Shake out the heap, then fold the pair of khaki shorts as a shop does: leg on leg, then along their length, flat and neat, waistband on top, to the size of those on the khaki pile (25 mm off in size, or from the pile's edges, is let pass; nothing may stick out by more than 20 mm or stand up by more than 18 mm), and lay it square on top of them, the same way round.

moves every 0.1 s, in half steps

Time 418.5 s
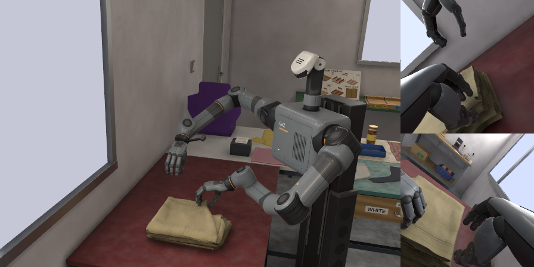C518 R482680658492597478470476408050t517514623i527580625m506580625r484580621e552614747 L512706642467594505593534485025t517474623i525433625m506432625r486432621e581661549

Lt500496500i499506500m500505500r500505500
Li499506500m500505500
Lt500497500i499506500m500505500r500505500
Lt500496500i499506500m500505500r500505500
Lt500496500i499507500m500505500r500505500
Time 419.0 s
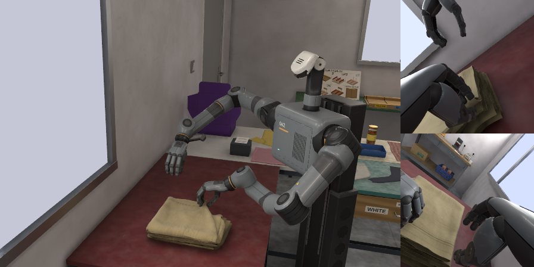C518 R482680658492597478470476408050t517514623i527580625m506580624r484580621e552614747 L512706642467594505593534485012t517469623i524442625m506440625r486439621e581661549

Lt500496500i499507499m500505500r500505500
Lt500496500i499508499m500506500r500505500
Lt500496500i499506499m500506500r500505500
Lt500495500m500506500r500505500
Lt500494500m500506500r500505500
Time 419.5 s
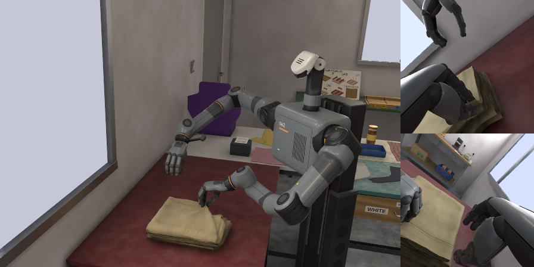C518 R482680658492597478470476408050t517514623i527580625m506580625r484580621e552614747 L512706642467594505593534485002t517466624i524449625m506447626r487447621e581661549

Lt500496499i500503499m500502499r501506500
Lt501491498i499506498m500504498
Lt501487496i499509497m500505497
Lt501484495i499510496m500506497
hold
hold
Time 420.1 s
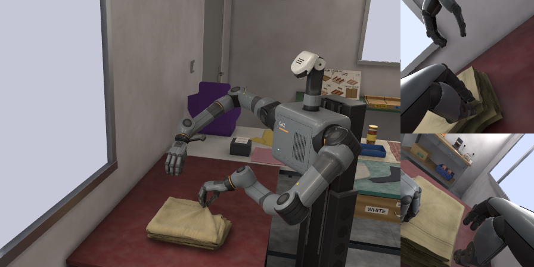C518 R482680658492597478470476408050t517514623i527580625m506580625r484580621e552614747 L512706642467594505593534485000t517465624i524449625m506448626r487452621e581661549

hold
L504500499503500509500
L507502499503500517500
L509504497502500520500e513508493
L509504497504500521500e513508493
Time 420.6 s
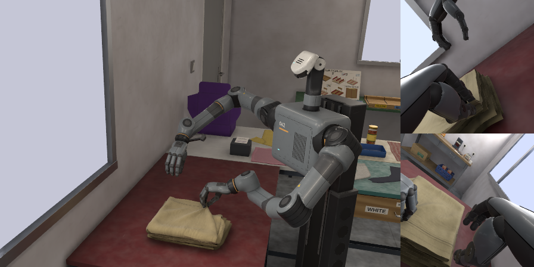C518 R482680658492597478470476408050t517514623i527580625m506580625r484580621e552614747 L513706641455589507588545485000t517465624i524449625m506448626r487452621e583662548

L509504497504500521500
L509504497502500520500
L509506497502500520500
L506504497504500521500
L506504497504500518500i499510496
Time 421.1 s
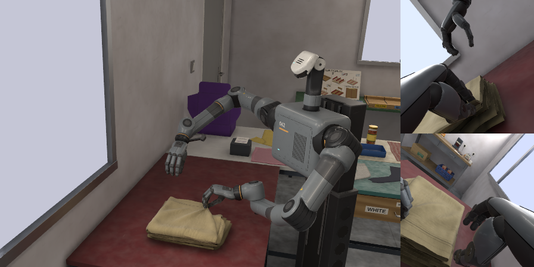C518 R482680658492597478470476408050t517514623i527580625m506580625r484580621e552614747 L514707641439578510577562487000t517465624i524448625m506448626r487452621e587665547

L506506497503500517500
L506506497503500517500
L506508497503500517500t501486496
R500500500 L504508496503500517500e500504506
L504508496503498517500e498504507
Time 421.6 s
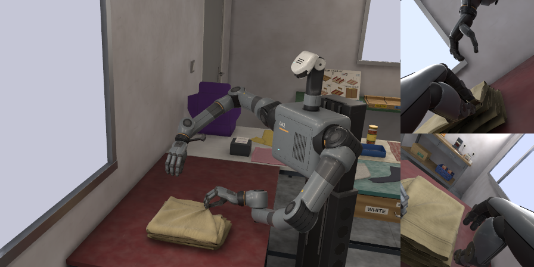C518 R482680658492597478470476408050t517514623i527580625m506580625r484580621e552614747 L516707641426566513566575489000t517464624i524447626m506447626r487452621e588667548

L503508497501498510500
L500506497500500503500
hold
hold
L500500500500500500500
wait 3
L500500500500500500500
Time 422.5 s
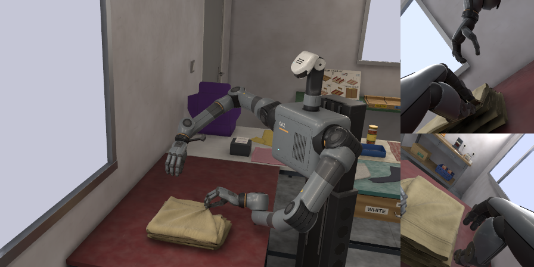C518 R482680658492597478470476408050t517514623i527580625m506580624r484580621e552614747 L516707641424563513563577490000t517464624i524447626m506447626r487452621e588668548

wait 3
L499504499t501487496i499511496
L500506497499498499500t501492497i500506498m500503498r500496500
L499506496499498496500t500499499i500497499m500496498r499493500
Lt500504499i501493499m500492499r499489500
Lt500505500i501489500m500493499r499493500
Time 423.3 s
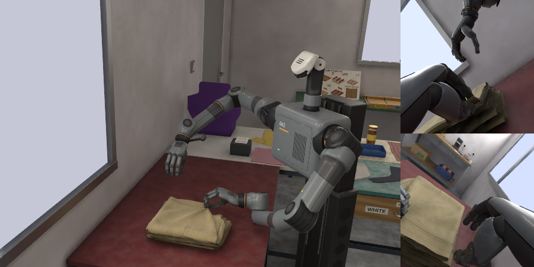C518 R482680658492597478470476408050t517514623i527580625m506580625r484580621e553614747 L516707640425565513564576490004t518462623i524442625m506441625r487444621e589668548

Lt499507501i501493499r499493500
Lt499507501i500498499
Lt498508502
Lt498509502i500502500
Lt498509502m500501500
L501502499t498510502
L506502497t498510502
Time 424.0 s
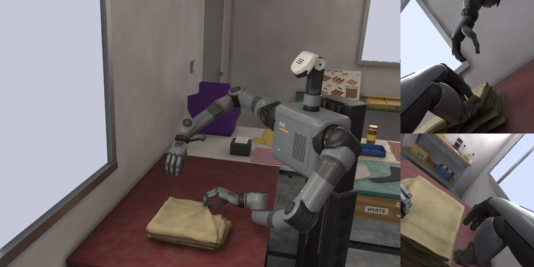C518 R482680658492597478470476408050t517514623i527580625m506580625r484580621e553614747 L516707640425565513564576490009t518464623i525439624m506439625r486438621e589668548

L513502496t498511502
L516502496499500501500t498511502
L516502496t498512502i500499500m500499500r500499500
L517504495
L520506495t498511502
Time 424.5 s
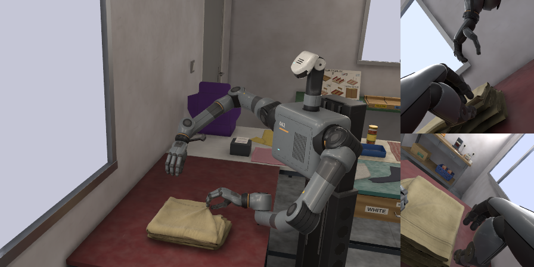C518 R482680658492597478470476408050t517514623i527580625m506580625r484580621e552614747 L519707639424564512563577490012t517467623i525439624m506439625r486438621e590668547

L520508495499500499500
L521508493t499514501i500497500m500497500r500497500
L521498485499504499500t499517501i500495500m500495500r500495500
L522488476499508496500t499517501
L520480469499510496500t499512500m500497500e504464452
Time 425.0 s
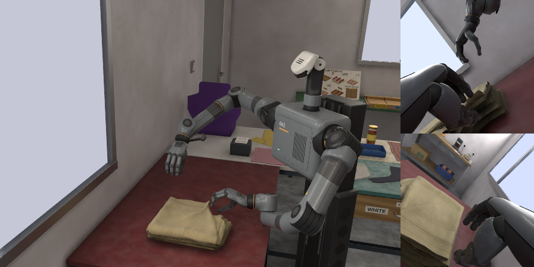C518 R482680658492597478470476408050t517514623i527580625m506580625r484580621e553614747 L525706636426565514564576487030t517480624i525434624m506434625r486433621e593666542

L520480472499512496500t499505500
L513486485t500493500
Lt501489499
hold
hold
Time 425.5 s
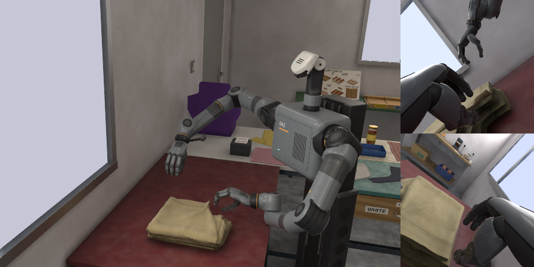C518 R482680658492597478470476408050t517514623i527580625m506580625r484580621e552614747 L528703633428567517565574483026t517476624i525433624m506433625r486433621e594661536

L494488503497498486500t500502500i500496500m500496500r500496500
L489478505495498472500t500508500i501490500m500491500r499491500
L489474508495498466500t500509500i501490500m500490500r499490500
L491474508495496466500
L489472508494496467500e470480507
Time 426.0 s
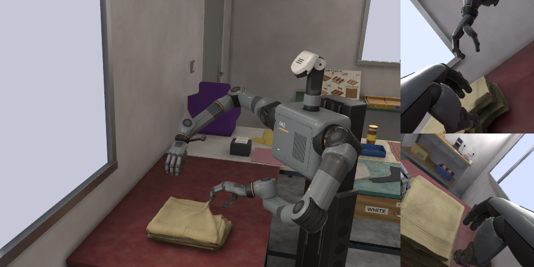C518 R482680658492597478470476408050t517514623i527580625m506580625r484580621e552614747 L526699634445583513581556482043t517483623i526423624m506423625r485423621e591659535

L489474508494498467500e463476511
L489476508494498467500
L490480507492496466500t500502500i500498500m500498500r500498500
L490490510492496469500t500508500i501492500m500493500r499493500
L488502511495498472500i501493500
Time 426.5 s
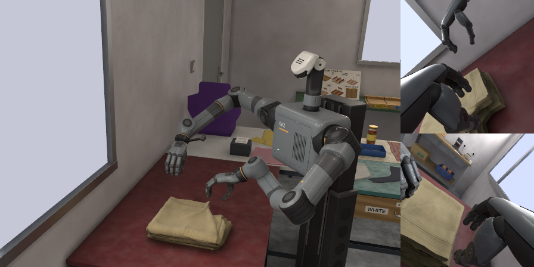C518 R482680658492597478470476408050t517514623i527580625m506580625r484580621e552614747 L524694636471595506594530482047t517485623i526422624m506421625r485421621e581654540

L486506511496498473500
L487508512496498473500t500502500
L487508512495498474500
L487510512495498474500
L484508512496498473500
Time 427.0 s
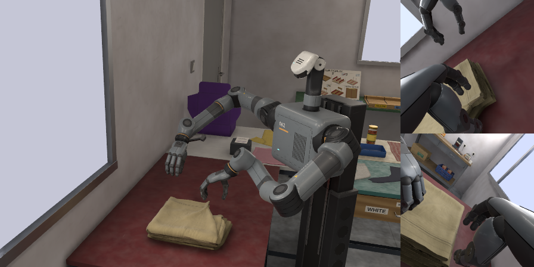C518 R482680658492597478470476408050t517514623i527580625m506580624r484580621e552614747 L522696639496600501598504483060t517492623i527415624m506415625r484415621e575651547

L486508511496498476500e474486528
L494512506497498486500
L501516501
L504520499
L506520497500500500500
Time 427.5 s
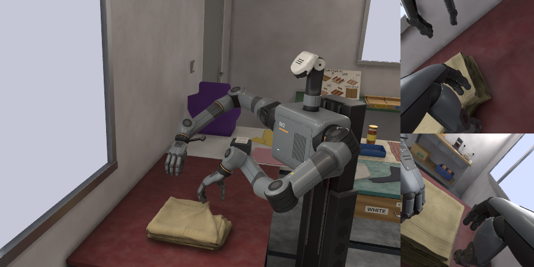C518 R482680658492597478470476408050t517514623i527580625m506580625r484580621e553614747 L520701641510599498598490484060t517492623i527415624m506415625r484415621e572651551

L509518497
L509516497
L509514497
L507512499
L504508499
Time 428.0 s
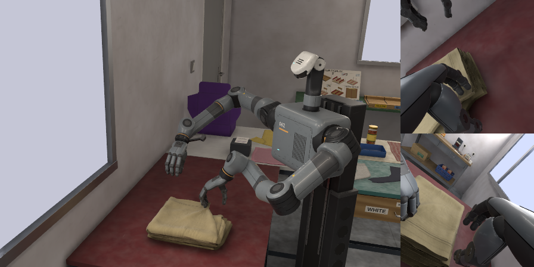C518 R482680658492597478470476408050t517514623i527580625m506580625r484580621e553614747 L522705640510599498598489484060t517492623i527415624m506415625r484415621e573653550

hold
hold
hold
L500500500
L501504499
L503506500
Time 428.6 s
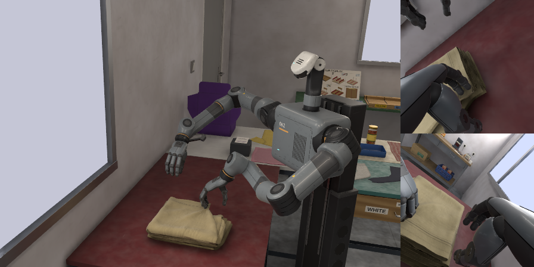C518 R482680658492597478470476408050t517514623i527580625m506580625r484580621e553614747 L522706640510599498598490484060t517492623i527415624m506415625r484415621e574653550

L503508500
L501508499
L501508499
L500500500
hold
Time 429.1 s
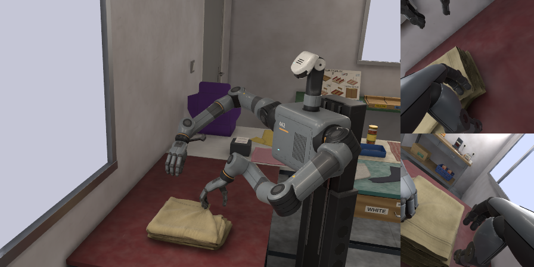C518 R482680658492597478470476408050t517514623i527580625m506580624r484580621e553614747 L523706640510599499598490484060t517492623i527415624m506415625r484415621e574654550

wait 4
Li500500501m500499500
hold
hold
L501500499
L506500497
L506502497
L506502497i500500499
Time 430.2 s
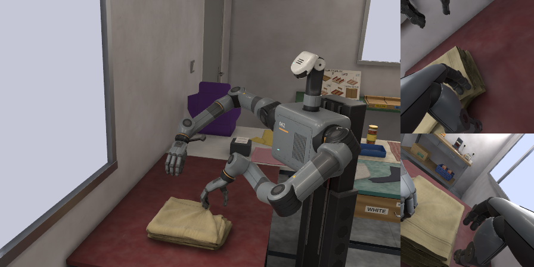C518 R482680658492597478470476408050t517514623i527580625m506580624r484580621e553614747 L523706640510599499598490484061t517492623i527415625m506414624r484415621e574654550

L507500496m500501500
L507500496
L506502497
L506502497
hold
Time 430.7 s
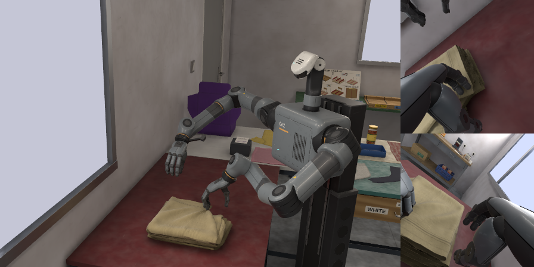C518 R482680658492597478470476408050t517514623i527580625m506580625r484580621e553614747 L525707639510599499598490484061t517492623i527415624m506415624r484415621e575654548

Lm500501500
hold
hold
hold
hold
hold
hold
Li500501501
hold
hold
Li500501500
hold
hold
hold
hold
hold
Li500501499
hold
hold
hold
hold
hold
hold
Li500499500
Li500499500
Li500499501
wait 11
Li500500499
hold
hold
Lm500500501
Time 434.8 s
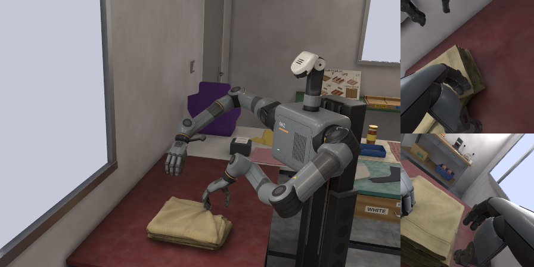C518 R482680658492597478470476408050t517514623i527580625m506580625r484580621e553614747 L525707639510599499598490484060t517492623i527415624m506415625r484415621e575654548

hold
hold
hold
Li500500501
Lm500500499
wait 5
Li500500499
hold
hold
Li500499500
Lm500499500
hold
hold
hold
hold
L500496500
L500494500i500500501m500500501
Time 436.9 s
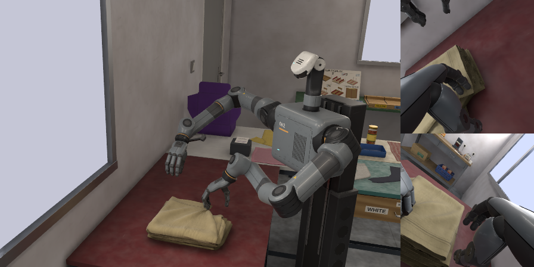C518 R482680658492597478470476408050t517514623i527580625m506580625r484580621e553614747 L525706639510599499598490484061t517492623i527415624m506414624r484415621e575654548

L500492500
L500490500i500501500m500501500
L500488500
L501486499
L500482500
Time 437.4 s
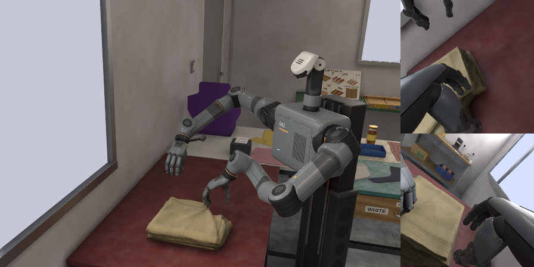C518 R482680658492597478470476408050t517514623i527580625m506580625r484580621e553614747 L525703639510599499598489484060t517492623i527416625m506415625r484415621e575653548

L500478500
L506476497
L510474493
L514474489
L517478489
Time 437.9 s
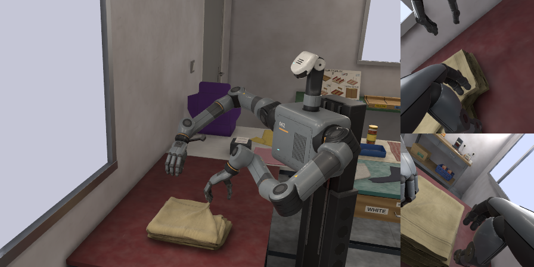C518 R482680658492597478470476408050t517514623i527580625m506580625r484580621e553614747 L527696637510599499598490484060t517492623i527415625m506415625r484415621e575651546

L511488495
L503496497
hold
hold
L491506506500502500500
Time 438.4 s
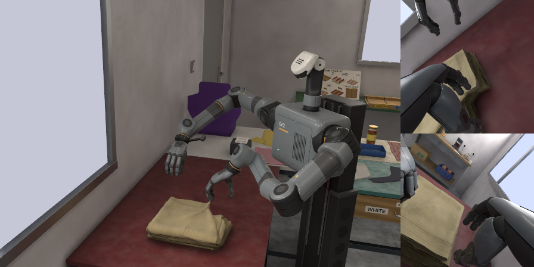C518 R482680658492597478470476408050t517514623i527580625m506580625r484580621e553614747 L528695637510599499598489484060t517492623i527415625m506415625r484415621e575651545

L484512510
L480516511
L481516512
L490520507
L500524500e501502501
